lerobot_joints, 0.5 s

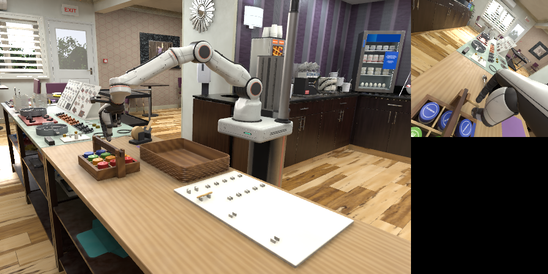R joints 15 55 64 -67 76 84, 729 -330 892, 0 -6 -100, -15 -99 6, 5, tips 21 48 177, 22 86 178, 9 62 105, -14 57 94, -30 56 84. Torso joints 545. Base. Camera 1314 938 1248, -68 -69 -25, -72 70 3
{"j1.pos": 15.1, "j2.pos": 54.7, "j3.pos": 63.7, "j4.pos": -66.7, "j5.pos": 76.0, "j6.pos": 84.0, "grip.pos": 3, "thumb_x.pos": 21.0, "thumb_y.pos": 47.8, "thumb_z.pos": 176.7, "index_x.pos": 22.0, "index_y.pos": 85.6, "index_z.pos": 178.1, "middle_x.pos": 9.1, "middle_y.pos": 62.1, "middle_z.pos": 105.3, "ring_x.pos": -14.4, "ring_y.pos": 56.7, "ring_z.pos": 93.9, "little_x.pos": -30.4, "little_y.pos": 56.2, "little_z.pos": 84.0, "t1.pos": 544.6, "forward.pos": 0.0, "left.pos": 0.0, "turn_left.pos": 0.0}

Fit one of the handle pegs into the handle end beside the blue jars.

{"j1.pos": 15.1, "j2.pos": 54.6, "j3.pos": 64.1, "j4.pos": -66.7, "j5.pos": 76.0, "j6.pos": 84.1, "grip.pos": 0, "thumb_x.pos": 21.0, "thumb_y.pos": 53.1, "thumb_z.pos": 176.7, "index_x.pos": 22.1, "index_y.pos": 80.4, "index_z.pos": 178.1, "middle_x.pos": 8.9, "middle_y.pos": 61.7, "middle_z.pos": 105.2, "ring_x.pos": -14.5, "ring_y.pos": 56.6, "ring_z.pos": 93.9, "little_x.pos": -30.4, "little_y.pos": 55.1, "little_z.pos": 84.5, "t1.pos": 544.6, "forward.pos": 0.1, "left.pos": -0.1, "turn_left.pos": 0.0}
